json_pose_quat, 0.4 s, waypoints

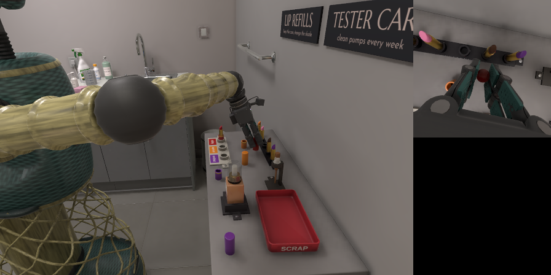R 818 106 62, 38 0 -92, 0 -100 1, 21. Camera 734 -711 473, -11 89 -44, 99 9 -5
{"arm": {"position": [0.818, 0.106, 0.062], "rotation": [0.003, 0.981, 0.001, 0.196], "gripper": 0.021}}

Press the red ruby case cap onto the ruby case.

{"arm": {"position": [0.703, 0.188, 0.125], "rotation": [-0.015, 0.975, 0.103, 0.196], "gripper": 0.000}}
